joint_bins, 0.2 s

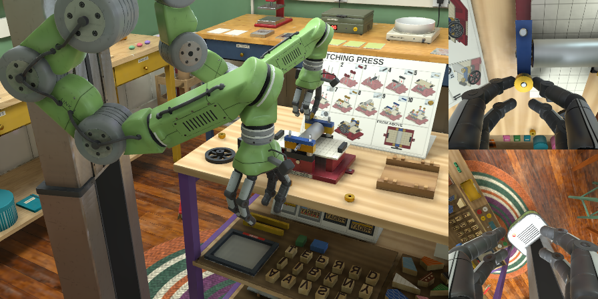R joints -3 -55 85 85 111 157 -115, 342 -192 196, 0 0 -100, -65 -76 0, 48, tips 18 -32 146, 18 32 147, -18 32 146, -18 -32 147. L joints 40 4 33 77 101 162 134, 379 481 135, -11 4 -99, -35 -94 0, 21, tips 18 18 148, 18 -18 147, -18 -17 147, -18 16 147. Torso joints 821. Base. Camera 479 -991 715, -22 87 -43, 97 22 -4

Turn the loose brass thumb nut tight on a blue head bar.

128 128 128 128 128 128 128 97 128 128 128 128 128 128 128 128 128 128 128 128 127 125 129 130 144 108 89 11 128 127 126 128 133 125 128 133 125 128 123 124 128 128 128 128
